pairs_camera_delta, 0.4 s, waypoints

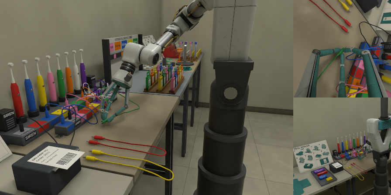R -160 82 892, -38 91 -15, -92 -35 20, 10, tips 0 -12 199, 8 4 198, -10 7 199. Base. Camera 391, -1 -95 -31

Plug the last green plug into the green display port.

position x=+6 y=-22 z=+4 rotation rx=+2.6 ry=+19.0 rz=+3.8 grip=-10 thumb thumb_x=+0 thumb_y=+4 thumb_z=-2 index index_x=-2 index_y=-1 index_z=-1 middle middle_x=+4 middle_y=-5 middle_z=-2 | base forward=+0 left=+0 turn_left=+0.0
